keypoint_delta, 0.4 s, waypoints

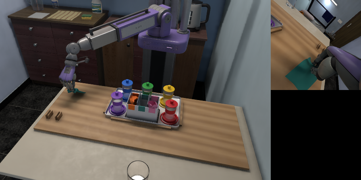R -350 747 993, 0 100 0, -21 0 -98, 0, tips 17 37 121, 23 53 120, 8 49 123, -8 28 66, -17 30 58. Base. Camera 1662, 1 60 80, 100 -2 0

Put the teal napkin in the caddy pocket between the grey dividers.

R585450472499500502494499494t500517493i500498499m497490495r500500497l500501500 B500500500
